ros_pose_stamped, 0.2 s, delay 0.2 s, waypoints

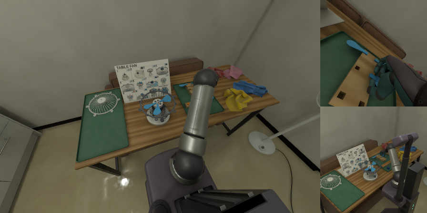R 627 -406 29, 8 0 -100, 100 -5 8, 10, tips 18 29 107, 18 65 108, 6 44 75, -10 40 66, -21 39 60. Base. Camera 15 129 707, 59 -18 -79, -30 -95 0
pose: {position: {x: 0.6269, y: -0.4061, z: 0.0293}, orientation: {x: 0.724, y: 0.689, z: 0.027, w: 0.027}}
gripper: {position: 0.0104}
thumb: {thumb_x: 0.0179, thumb_y: 0.0290, thumb_z: 0.1065}
index: {index_x: 0.0176, index_y: 0.0650, index_z: 0.1076}
middle: {middle_x: 0.0064, middle_y: 0.0436, middle_z: 0.0746}
ring: {ring_x: -0.0097, ring_y: 0.0402, ring_z: 0.0665}
little: {little_x: -0.0209, little_y: 0.0387, little_z: 0.0595}
base: {forward: 0.0000, left: 0.0000, turn_left: 0.000}

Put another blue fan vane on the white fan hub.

pose: {position: {x: 0.6267, y: -0.4061, z: 0.0238}, orientation: {x: 0.723, y: 0.689, z: 0.027, w: 0.027}}
gripper: {position: 0.0111}
thumb: {thumb_x: 0.0178, thumb_y: 0.0289, thumb_z: 0.1065}
index: {index_x: 0.0175, index_y: 0.0652, index_z: 0.1077}
middle: {middle_x: 0.0065, middle_y: 0.0440, middle_z: 0.0738}
ring: {ring_x: -0.0098, ring_y: 0.0403, ring_z: 0.0659}
little: {little_x: -0.0214, little_y: 0.0387, little_z: 0.0596}
base: {forward: -0.0004, left: -0.0008, turn_left: 0.000}
